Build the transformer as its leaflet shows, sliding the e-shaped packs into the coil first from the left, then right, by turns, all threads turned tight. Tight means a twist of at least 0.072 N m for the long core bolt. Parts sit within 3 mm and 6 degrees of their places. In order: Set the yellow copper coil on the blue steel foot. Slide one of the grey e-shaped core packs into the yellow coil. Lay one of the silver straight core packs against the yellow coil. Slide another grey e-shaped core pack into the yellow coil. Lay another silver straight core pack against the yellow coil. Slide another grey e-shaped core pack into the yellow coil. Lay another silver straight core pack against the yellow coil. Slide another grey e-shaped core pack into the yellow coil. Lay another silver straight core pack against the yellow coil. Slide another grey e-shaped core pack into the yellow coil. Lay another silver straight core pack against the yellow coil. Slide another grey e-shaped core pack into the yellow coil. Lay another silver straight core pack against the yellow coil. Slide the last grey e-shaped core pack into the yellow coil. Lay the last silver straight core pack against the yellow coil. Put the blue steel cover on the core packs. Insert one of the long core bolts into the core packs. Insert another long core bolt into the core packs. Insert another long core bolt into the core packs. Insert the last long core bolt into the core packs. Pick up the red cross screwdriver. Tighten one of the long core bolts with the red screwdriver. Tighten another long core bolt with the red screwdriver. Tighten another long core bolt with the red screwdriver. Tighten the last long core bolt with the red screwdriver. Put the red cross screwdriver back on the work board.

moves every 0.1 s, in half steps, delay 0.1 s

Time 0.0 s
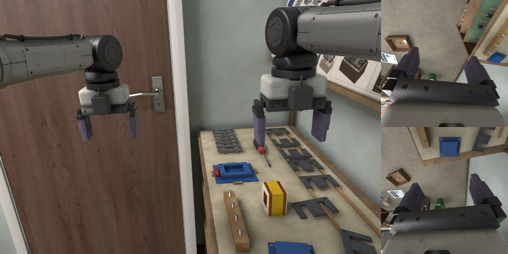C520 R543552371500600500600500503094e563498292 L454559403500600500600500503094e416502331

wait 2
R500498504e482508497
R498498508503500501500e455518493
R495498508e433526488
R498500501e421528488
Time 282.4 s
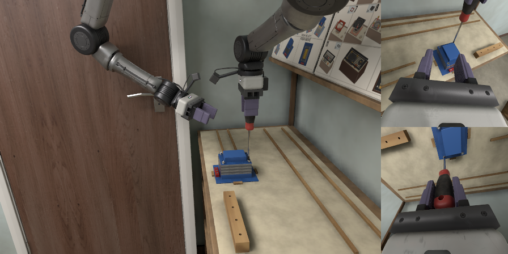C520 R541566455500600500478500598033e557483383 L515577482582536456453500412045e414509513

R500500500500388500500
R500504500500428500500
R500506500500480500500
R498506500500544500500
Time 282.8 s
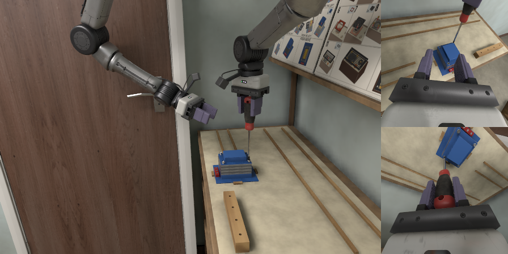C520 R541567455500600500433500574033e559478387 L515577482582536456453500412045e414509512

R500504500502594500500
R500504500502618500500
R500504500502624502500e481540475
R500504500502624502500
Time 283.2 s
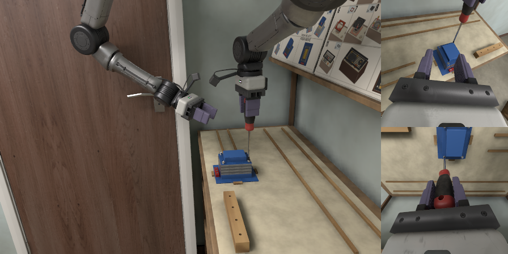C520 R541567455500600500501500600033e556485382 L515577482582536456453500412045e414509512

R500504500502624502500
R500504500502624502500
R500504500502624502500
R500504500502624502500
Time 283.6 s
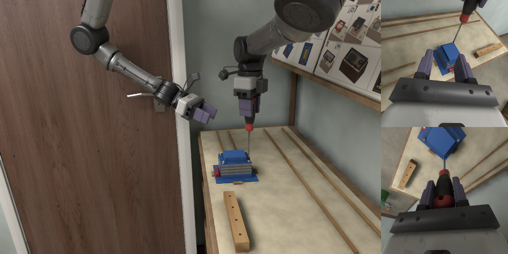C520 R541567455500600500577500564033e550494378 L515577482582536456453500412045e414509513

R500504500502624502500e468540483
R500502500502624502500
R500502500502624502500
R500504500502624500500
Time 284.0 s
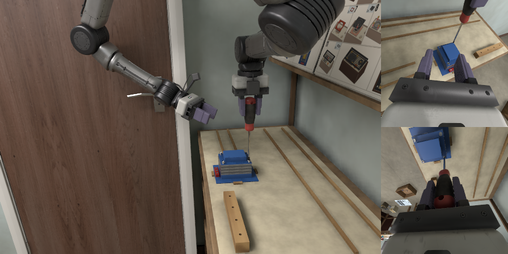C520 R541567454500600499598500481033e543502375 L515577482582536456453500412045e414509513

R500502500502622500500
R500502500502622502500e453540491
R500502498502622502500
R500502500502624500500
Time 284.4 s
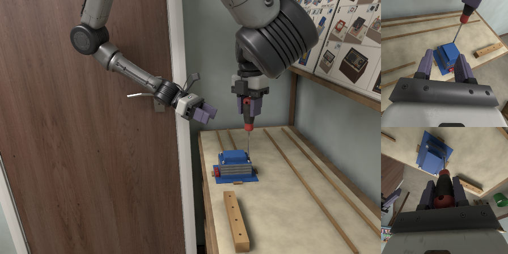C520 R541567454500600500548500412033e533511374 L515577482582536456453500412045e414509513

R498502500502622500500e443536502
R500502500502620502500
R500502500502622502500
R500502500502622500500e438530513
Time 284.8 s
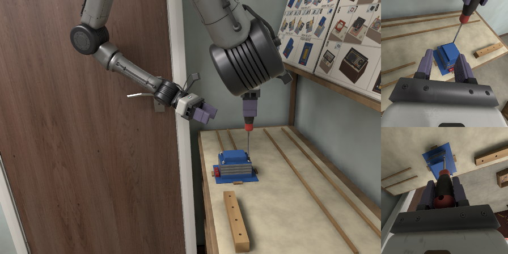C520 R541567454500600500463500407033e521518375 L515577482582536456453500412045e414509512

R498502500502612500500
R500502500502572502500
hold
R500502500500504502500
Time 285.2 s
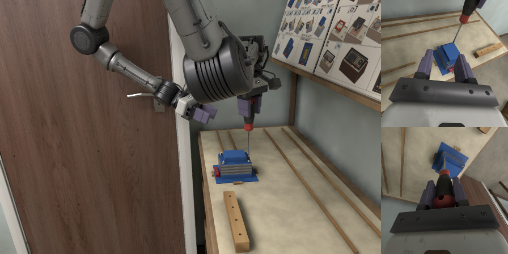C520 R541567454500600500420500439033e513521378 L515577482582536456453500412045e414509512

hold
R498502500500498500500
R498500500500488500500
R500496500502472500500
R500496500500436502500e540486488
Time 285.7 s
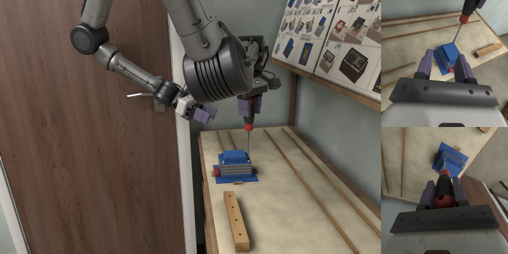C520 R541567454500600500424500435033e514521377 L515577482582536456453500412045e414509512

R500496502500402500500
R500498500500384500500
R500498500500382502500e562466487
R502498500500382502500
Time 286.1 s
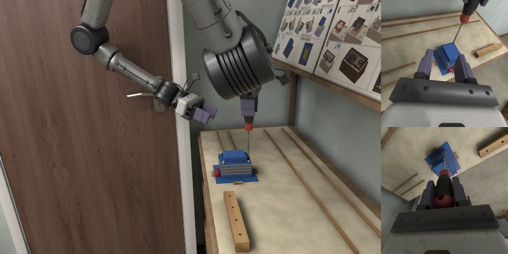C520 R541566454500600500484500401033e526515374 L515577482582536456453500412045e414509513

R502500500500382500500
R500500500500382500500
R500498500500382500500e552460501
R502498500500382500500
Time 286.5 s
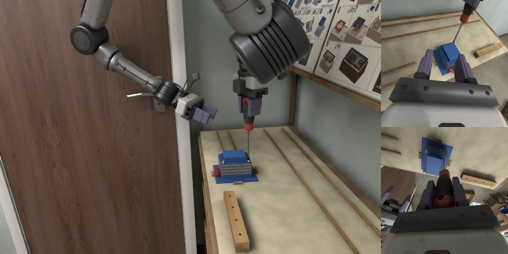C520 R541566454500600500564500423033e537508374 L515577482582536456453500412045e414509513

R502500500500382500500
R500500500500382502500
R500498502500382500500e541456512
R500498500502382500500
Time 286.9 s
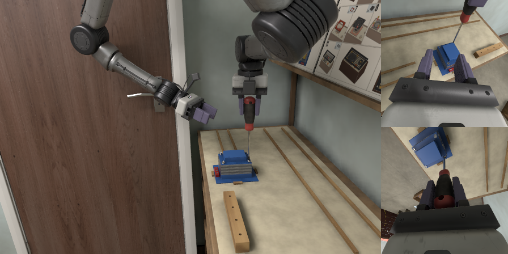C520 R541566454500600500600500498033e546499376 L515577482582536456453500412045e414509512

R500500500500382500500
R498500500500382500500
R500498502500382500500
R500498502500382500500e529456522
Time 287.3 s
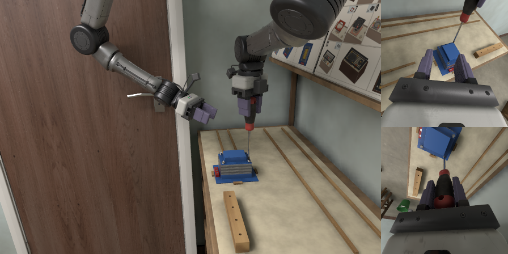C520 R541566454500600500567500574033e552491379 L515577482582536456453500412045e414509512

R500500500500382500500
R500500500500382500500
R498500500500382500500
R498498500500382500500
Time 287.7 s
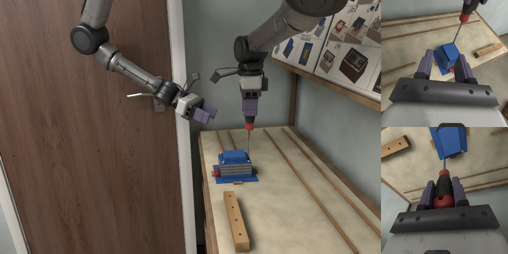C520 R541566454500600500488500599033e557483384 L515577482582536456453500412045e414509512

R498500500500390500500
R500504500500430500500
R500506500500480500500
R500504502500544500500e495510495
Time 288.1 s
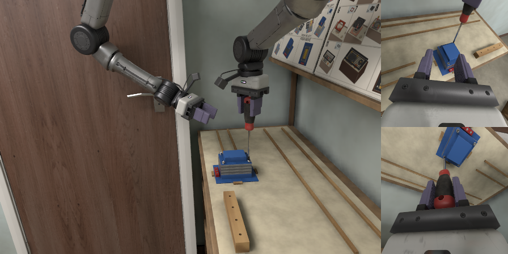C520 R541567454500600500432500574033e559479387 L515577482582536456453500412045e414509512

R500504500500592500500
R500504500502618502500
R500504500502624500500
R500504500502624500500
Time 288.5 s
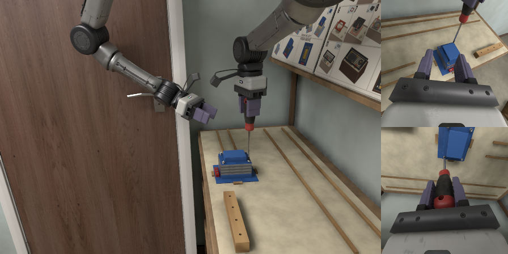C520 R541567455500600500490500599033e556485383 L515577482582536456453500412045e414509512

R500504500502624502500e477540477
R500504500502624502500
R500504500502624502500
R500504500502624500500
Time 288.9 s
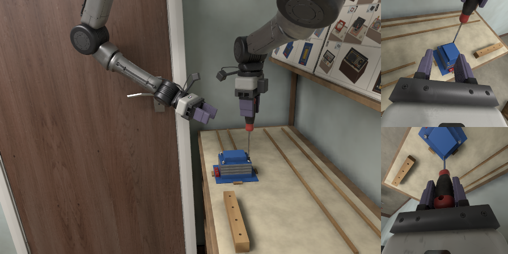C520 R541567455500600499570500572033e550493378 L515577482582536456453500412045e414509512

R500504500502624502500
R500504500502624502500e466542483
R500504500502624502500
R500504498502624500500
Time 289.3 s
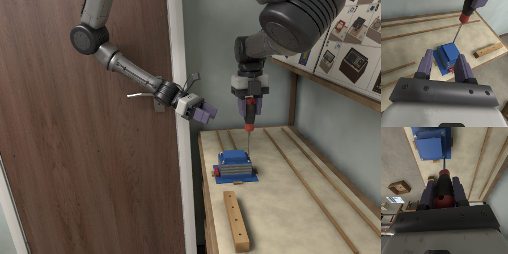C520 R541567455500600499600500492033e544502375 L515577482582536456453500412045e414509513

R500502498502624500500
R500502498502624502500
R500502500502624502500e450538495
R500502500502622500500
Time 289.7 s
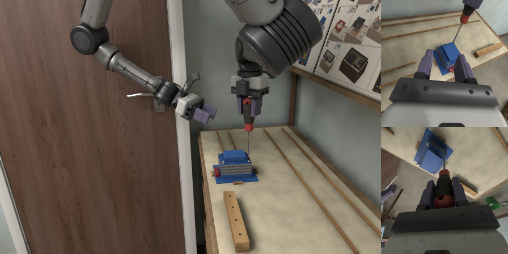C520 R541567454500600500557500418033e533511374 L515577482582536456453500412045e414509513

R500502500502622500500
R500502500502622500500
R500502500502622502500e440532510
R500502500502622502500
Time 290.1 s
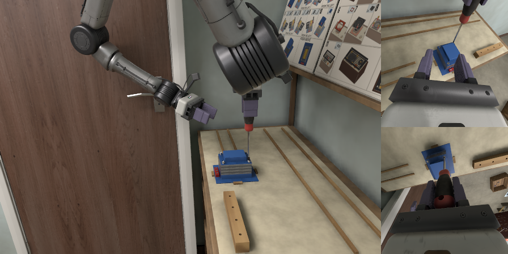C520 R541567454500600500473500404033e521518375 L515577482582536456453500412045e414509513

R500502500502612500500
R498502500500572500500
hold
hold
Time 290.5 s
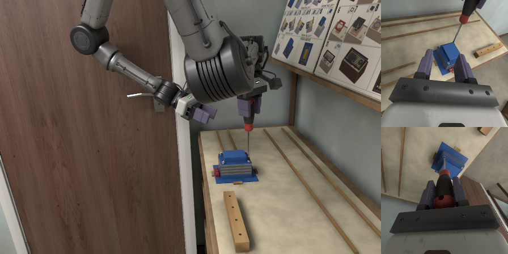C520 R541567454500600500421500439033e513521378 L515577482582536456453500412045e414509513

hold
R498500500500488500500e513496496
R500496500500472500500
R500496500500436502500
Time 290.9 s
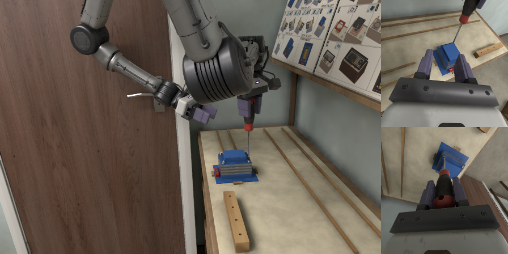C520 R541567454500600500424500435033e515521377 L515577482582536456453500412045e414509513

R500496502500402502500
R500498500500384500500e563470485
R500498500500382500500
R502500498500382500500
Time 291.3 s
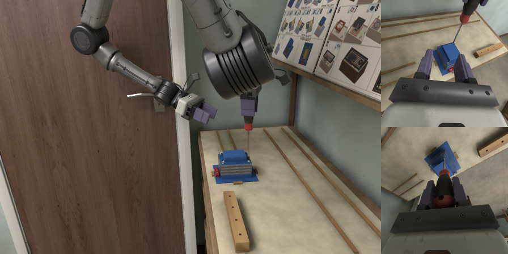C520 R541567454500600500484500401033e526515374 L515577482582536456453500412045e414509513

R502500500500382502500e557462494
R500498500500382500500
R500498500500382500500
R500500500500382500500
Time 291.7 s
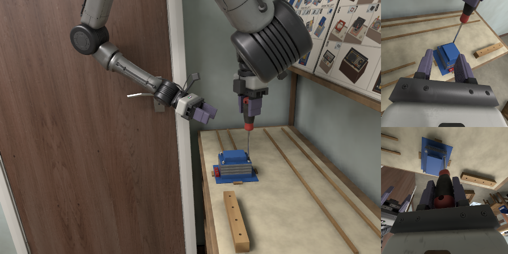C520 R541566454500600500564500423033e537508374 L515577482582536456453500412045e414509512

R502500500500382500500
R502498500500382502500e545456510
R500498502500382502500
R500498502500382500500
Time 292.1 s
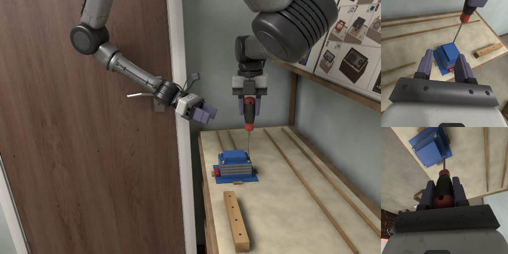C520 R541566454500600500600500498033e546499376 L515577482582536456453500412045e414509512

R498500500502382500500
R500500500502382500500e534458517
R500500502500382500500
R498498502500382500500
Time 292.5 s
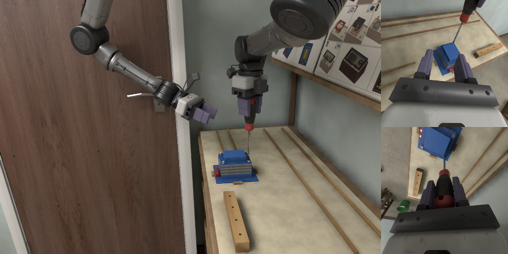C520 R541567454500600500567500574033e553491379 L515577482582536456453500412045e414509513

R498498500500382500500
R500500500500382500500
R500500500500382500500
R500500500500382500500e518458527
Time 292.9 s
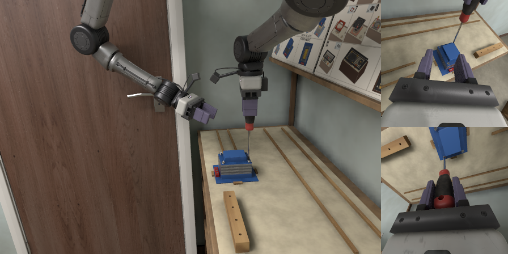C520 R541567455500600500488500599033e557483384 L515577482582536456453500412045e414509513

R498500500500390500500
R498502500500428500500
R500506500500480500500
R500506500500544500500
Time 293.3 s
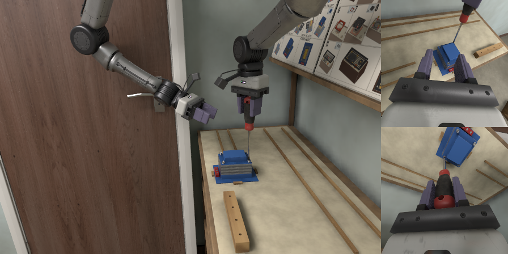C520 R541567455500600500432500573033e559478387 L515577482582536456453500412045e414509512

R500502500500594502500
R500502500502616500500
R500502500502622500500
R500502500502622502500e479538477
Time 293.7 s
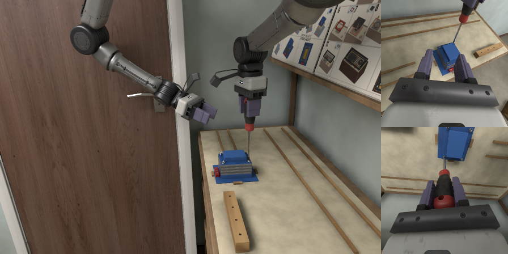C520 R541567454501600500490500599033e556485383 L515577482582536456453500412045e414509513

R500502500502622502500
R500502500502622502500
R500502500500622502500
R500502500500622502500
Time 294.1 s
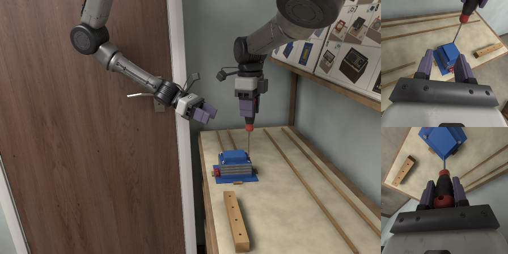C520 R541567454500600500570500571033e550494378 L515577482582536456453500412045e414509512

R500502500502622502500e470540484
R500502500502622500500
R500502500500622502500
R500502500500620502500
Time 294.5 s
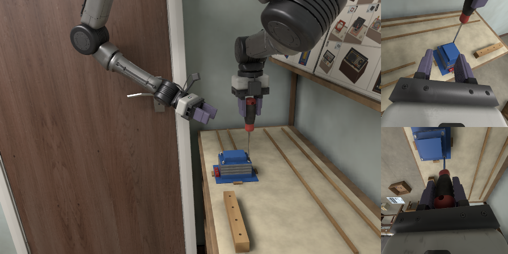C520 R541567454500600500600500491033e543502375 L515577482582536456453500412045e414509513

R500502500502620500500
R498502500502622500500e455538492
R500502500502622500500
R500502500502620502500
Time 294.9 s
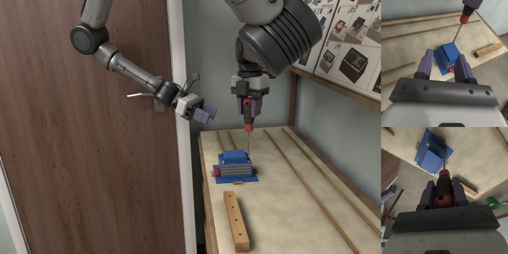C520 R541567454500600500557500418033e534510374 L515577482582536456453500412045e414509512

R500502500502620502500
R498502500500622500500e443534506
R498502502500622500500
R500502502500620502500
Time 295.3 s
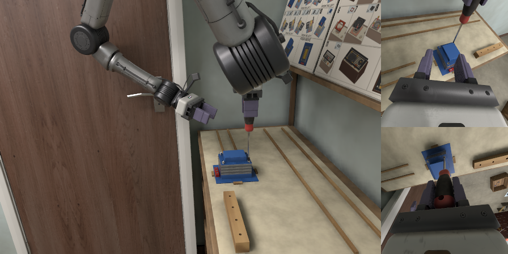C520 R541567454501600500473500404033e522518375 L515577482582536456453500412045e414509512

R500502500502612502500e441526516
R500502500502572500500
R498502500502528500500
hold
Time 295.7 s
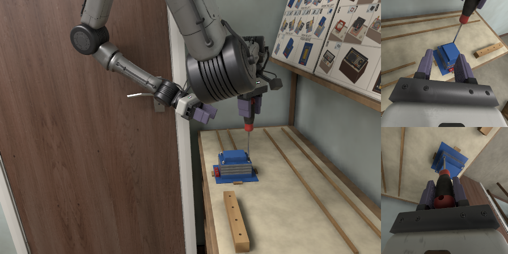C520 R541567454500600500421500439033e513521377 L515577482582536456453500412045e414509513

hold
R500500502500488502500
R500496502500470502500
R500496502500434500500
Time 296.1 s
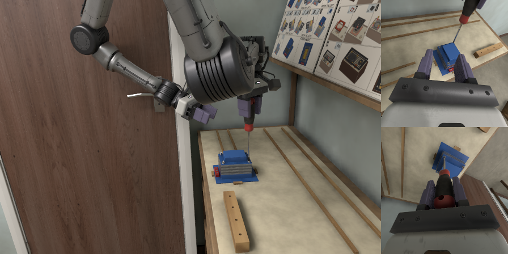C520 R541567454500600500423500436033e515521377 L515577482582536456453500412045e414509513

R498496502500400500500e557476484
R500498500500384500500
R500498500500382502500
R500498500500382502500
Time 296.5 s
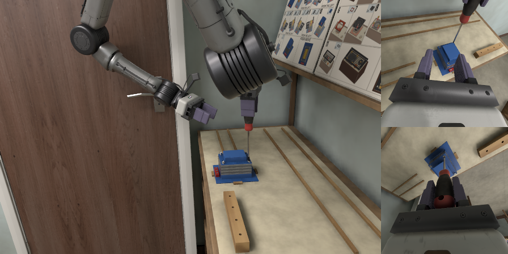C520 R541567454500600500484500401033e526515374 L515577482582536456453500412045e414509513

R502500500500382500500e557462494
R500500500502382500500
R500498500502382500500
R500498500500382500500
